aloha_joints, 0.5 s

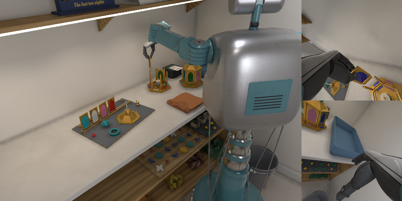R joints 10 25 -5 139 18 -102 23, 399 -253 142, 0 0 -100, 100 0 0, 96, tips 15 -12 123, 21 106 124, 4 106 125. L joints 106 36 -110 60 70 -102 116, 581 434 250, -1 4 -100, 10 -99 -4, 1, tips 15 -38 124, 21 -54 125, 4 -53 125. Torso joints 348. Base. Camera -878 512 733, 87 -4 -50, -8 -100 -6
[1.858, 0.636, -1.913, 1.055, 1.213, -1.772, 2.024, 0.01, 0.015, -0.038, 0.124, 0.021, -0.054, 0.125, 0.004, -0.053, 0.125, 0.174, 0.443, -0.093, 2.424, 0.322, -1.772, 0.396, 1.00, 0.015, -0.012, 0.123, 0.021, 0.106, 0.124, 0.004, 0.106, 0.125, 0.348, 0.000, 0.000, 0.000]

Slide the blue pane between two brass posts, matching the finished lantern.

[1.818, 0.644, -1.916, 1.081, 1.192, -1.742, 2.042, 0.00, 0.016, -0.047, 0.121, 0.020, -0.049, 0.123, 0.004, -0.050, 0.123, 0.174, 0.443, -0.093, 2.424, 0.322, -1.773, 0.396, 1.00, 0.015, -0.012, 0.123, 0.021, 0.106, 0.124, 0.004, 0.106, 0.125, 0.348, 0.000, 0.000, 0.000]
